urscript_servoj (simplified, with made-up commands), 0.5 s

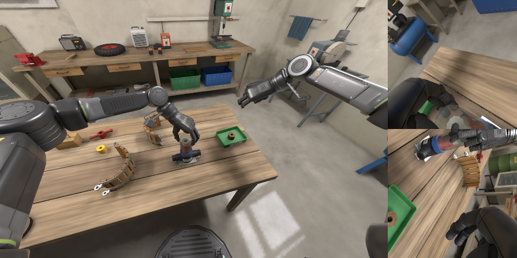R joints 103 57 -95 79 -62 60 88, 592 -306 238, 54 -8 -84, -9 98 -15, 50, tips 15 14 124, 24 79 125, 6 79 125, -10 40 66, -22 39 60. L joints 96 24 -99 83 125 -59 -60, 465 0 143, 1 0 -100, 30 95 0, 47, tips 15 -15 124, 23 -78 125, 6 -77 125, -11 -43 56, -22 -42 51. Torso joints 273. Base. Head -4 42. Camera 104 -7 585, 70 -6 -72, -8 -100 0
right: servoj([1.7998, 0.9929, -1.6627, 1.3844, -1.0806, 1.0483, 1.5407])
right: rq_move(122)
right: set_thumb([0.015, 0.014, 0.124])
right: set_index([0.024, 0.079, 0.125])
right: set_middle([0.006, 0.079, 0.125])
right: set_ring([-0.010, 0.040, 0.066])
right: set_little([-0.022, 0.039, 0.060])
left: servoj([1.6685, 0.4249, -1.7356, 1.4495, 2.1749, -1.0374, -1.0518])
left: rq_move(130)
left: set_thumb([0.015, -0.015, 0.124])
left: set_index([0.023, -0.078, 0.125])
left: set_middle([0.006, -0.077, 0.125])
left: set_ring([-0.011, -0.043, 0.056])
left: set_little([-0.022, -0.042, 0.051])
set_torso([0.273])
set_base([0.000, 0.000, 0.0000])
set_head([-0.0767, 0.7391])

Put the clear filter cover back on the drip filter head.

right: servoj([1.8000, 0.9926, -1.6630, 1.3859, -1.0817, 1.0476, 1.5423])
right: rq_move(121)
right: set_little([-0.021, 0.039, 0.059])
left: servoj([1.6139, 0.0290, -1.6854, 0.8863, 2.1735, -1.8280, -2.1166])
left: rq_move(169)
left: set_thumb([0.017, -0.045, 0.117])
left: set_index([0.023, -0.062, 0.122])
left: set_middle([0.006, -0.063, 0.121])
set_base([0.000, 0.000, 0.0003])
